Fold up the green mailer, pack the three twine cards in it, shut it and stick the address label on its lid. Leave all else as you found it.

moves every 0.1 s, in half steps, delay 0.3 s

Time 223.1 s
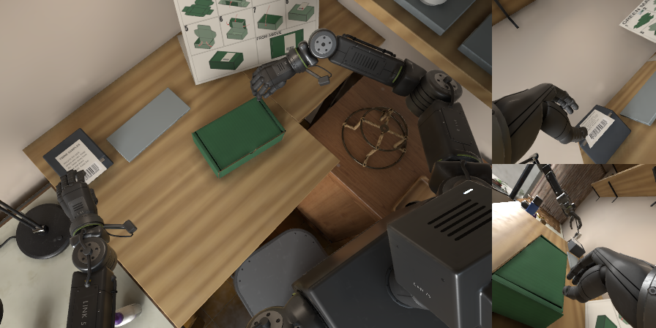C572 R522706361466593485416463461009t513526605i518548605m503548606r490549602l476550592e623677348 L417701298473579555536562430033t513483604i517438605m504437605r490436602l477436592e452660186

Ri500502501m500501501
Ri500502501m500501501 L504498500
L507498499
hold
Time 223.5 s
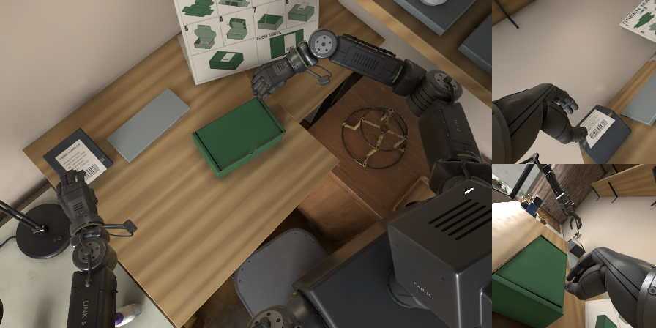C572 R522706361466593485416463461000t513533603i518545604m503546604r490548602l476550592e622677348 L417701298472579555536562430033t513483604i517438605m504437605r490436602l477436592e452660186

hold
hold
L503516495510498507500
L506534492522498514500
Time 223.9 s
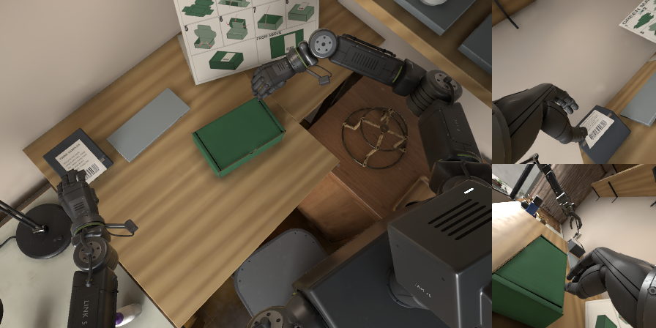C572 R522706361466593485416463461004t513531605i518548605m503548605r490548602l476550592e622677348 L418701298472579555536562430033t513483604i517438605m504437605r490436602l477436592e452660186

L510550489532498516500
L508560497541500521500
L498576513550500526500
L494574526546502524500
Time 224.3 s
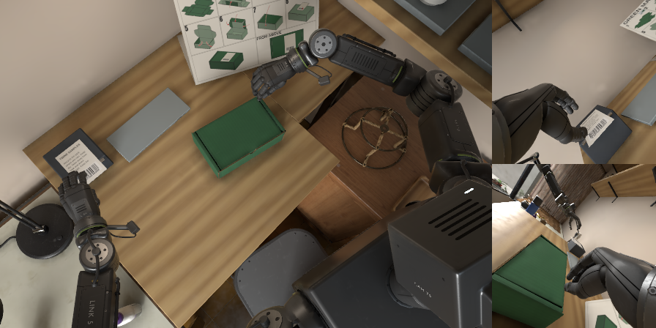C572 R522706361466593485416463461004t513531605i518548605m503548605r490548602l476550592e622677348 L418704297468573560534568435033t513483604i517438605m504437605r490436602l477436592e453664186

L490554533530502515500
L488524537
L486506536
L490500529
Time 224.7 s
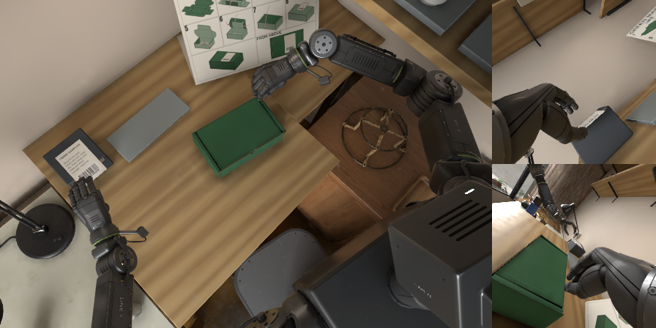C572 R522706361466593485416463461004t513531605i518548605m503548605r490548602l476550592e622677348 L417714299460552575525585454033t513484604i517438605m504437605r490437602l477436592e456679190

L494498517
hold
hold
hold
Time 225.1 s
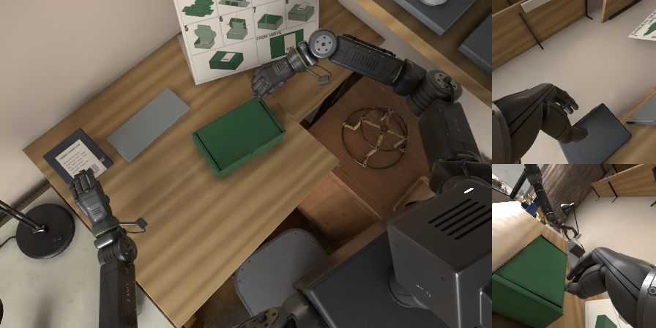C572 R522706361466593485416463461004t513531605i518548605m503548605r490548602l476550592e623677348 L414717306459547578522588458033t513484604i517438605m504437605r490437602l477436592e457688197

Lt500498500i500503500m500502500r500503500l500503500
Lt500495500i500505500m500505500r500505500l500505500
Li500505500r500505500l500505500
Lt500496500i500505500m500505500r500505500l500505500
Lt500496500i500505500m500505500r500505500l500505500
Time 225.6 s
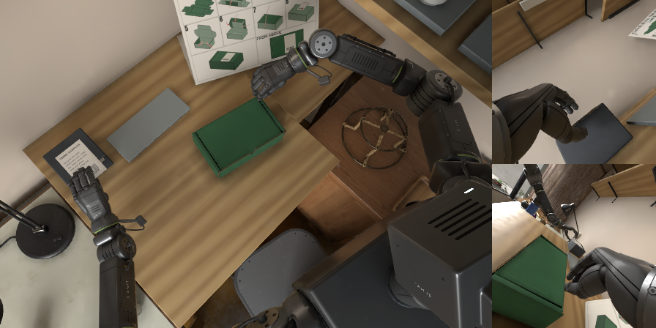C572 R522706361466593485416463461004t513531605i518548605m503548605r490548602l476550592e623677348 L414717307459547578522588458031t513483604i517439605m504438605r490438602l477437592e457688197

Lt500496500i500505500m500505500r500505500l500505500
Lt500496500i500505500m500505500r500505500l500505500
Lt500496500i500505500m500505500r500505500l500505500
Lt500496500i500505500m500505500r500505500l500505500
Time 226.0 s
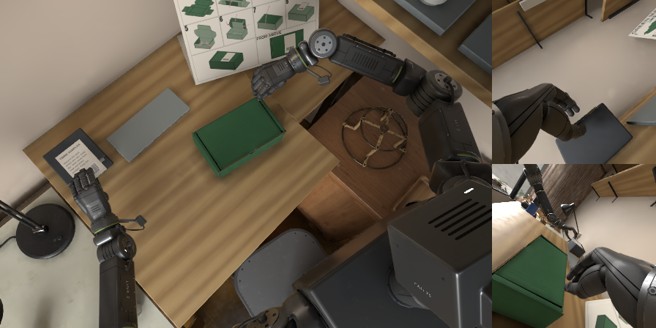C572 R522706361466593485416463461004t513531605i518548605m503548605r490548602l476550592e623677348 L414717307459547578522588458020t513477604i517446605m504445605r490444602l477444592e457688197

Lt500496500i500506500m500505500r500505500l500505500
Lt500496500i500506500m500505500r500505500l500505500
Lt500495500i500506500m500505500r500505500l500505500
Lt500495500m500505500r500505500l500504500
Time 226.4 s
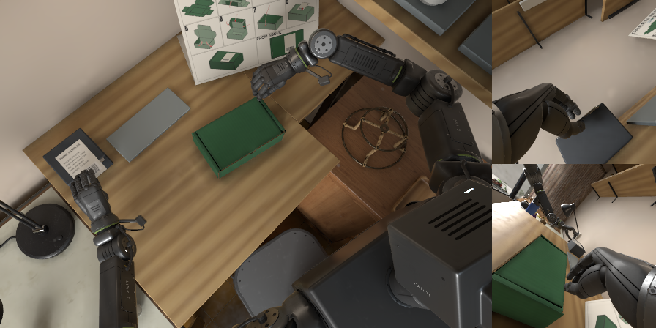C572 R522706361466593485416463461004t513531605i518548605m503548605r490548602l476550592e623677348 L414717307459547578522588458009t513473604i517452606m504451605r490450602l477450592e457688197

Lt500495500i500502500
Lt500494498i500505498m500501499r500506500l500505500
Lt501488495i499509497m500502498
Lt502482492i499511495m500504497r500503498
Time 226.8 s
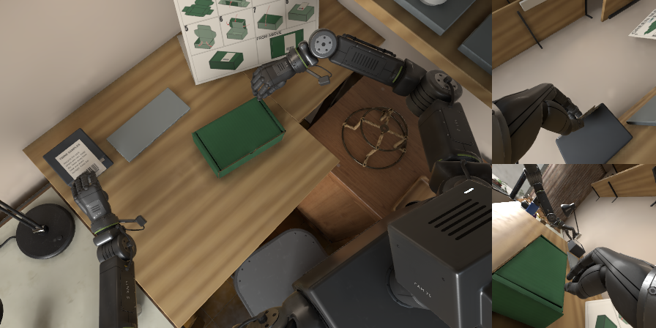C572 R522706361466593485416463461004t513531605i518548605m503548605r490548602l476550592e623677348 L414717306459547578522588458001t513469605i518456606m504456605r490456603l477455592e457688197

Lr501504498
Lt502482493i499511495m500504498
Li499512495r501503498
Lr501504498
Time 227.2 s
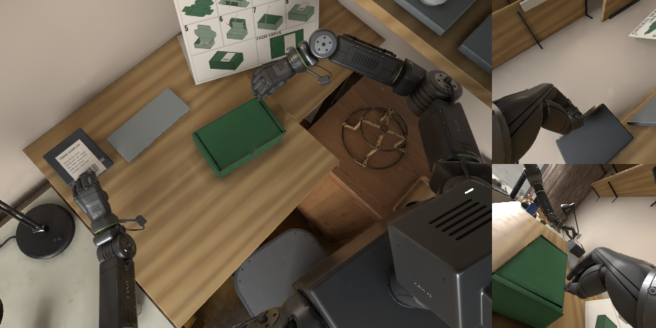C572 R522706361466593485416463461004t513531605i518548605m503548605r490548602l476550592e622677348 L414717307459547578521588459000t513467604i517457606m503457604r489459603l477460592e457688197

hold
Lr500503498
hold
hold
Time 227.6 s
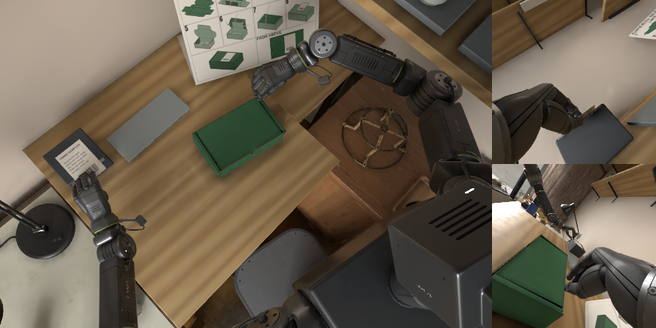C572 R522706361466593485416463461004t513531605i518548605m503548605r490548602l476550592e622677348 L414717307459547578521588459000t513466604i517457606m503457604r489459602l477460592e457688197

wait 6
L504492497
L505482496
L505472494
L507462490
L511432483
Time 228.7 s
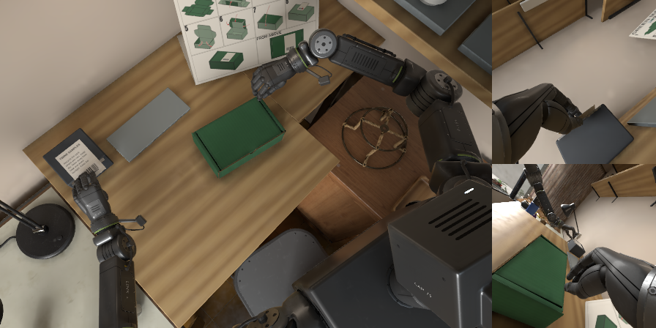C572 R522706362466593485416463461004t513531605i518548605m503548605r490548602l476550592e622677348 L414716307459547578522588458000t513466604i517457606m503457604r489459602l477460592e457688196

L515406476t501486494i499513495r501500500
L524392470
L542402470500504500500
L573436488500506500500
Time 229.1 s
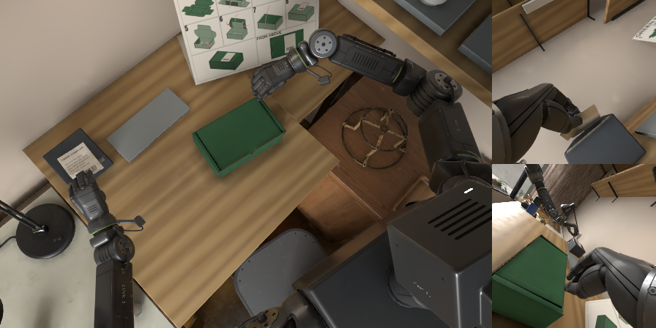C572 R522706361466593485416463461004t513531605i518548605m503548605r490548602l476550592e623677348 L415706304459547578522588458000t513465604i517457606m503457604r490461601l477460592e455681192

L601468513502508501500
L616490537502508501500
L620498550502508501500
L619500557500508500500e504564540
